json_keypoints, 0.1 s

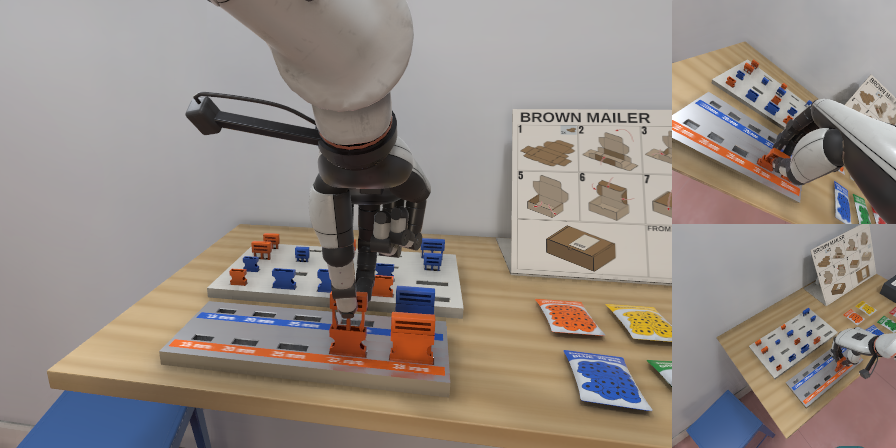R 473 -300 93, 3 0 -100, 99 -15 3, 7, tips 21 51 176, 34 79 178, 8 80 178, -15 61 80, -31 60 73. Base. Camera 3 -318 318, 95 7 -30, 7 -100 -1
{"arm": {"points": [469.5, -299.9, 212.7, 459.4, -298.0, 92.3, 486.4, -302.2, 93.1], "thumb": [21.0, 50.5, 176.3], "index": [33.9, 78.6, 178.2], "middle": [8.4, 79.8, 177.6], "ring": [-14.7, 61.0, 79.6], "little": [-31.4, 59.6, 72.6]}, "base": [0.0, 0.0, 0.000]}

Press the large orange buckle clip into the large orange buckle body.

{"arm": {"points": [468.6, -299.2, 208.9, 462.1, -298.0, 88.7, 481.9, -301.0, 89.3], "thumb": [22.3, 63.0, 172.5], "index": [32.2, 71.1, 175.6], "middle": [8.4, 75.0, 175.3], "ring": [-15.1, 61.5, 79.2], "little": [-30.8, 59.5, 72.6]}}
